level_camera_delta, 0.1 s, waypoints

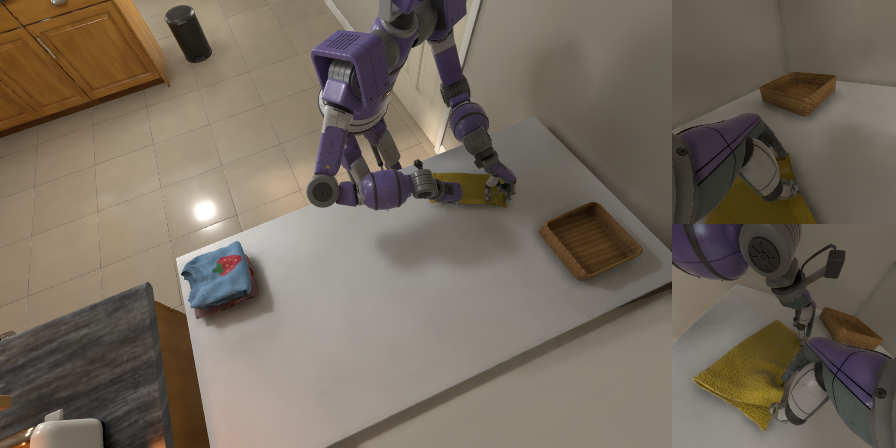R 286 997 617, 2 97 24, 100 -3 3, 21, tips 15 22 124, 15 72 125, 6 44 74, -10 40 66. L 463 1003 605, -5 91 -42, -99 3 17, 22, tips 15 -21 124, 15 -73 125, 6 -44 74, -10 -40 66. Base. Camera 1833, -8 88 47, 100 9 0

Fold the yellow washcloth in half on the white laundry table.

R506500502500500500491t500503499i500497500m500499500r501500499 L496498502500500500489t500499500i500501500m500500499r500500499 B500500500
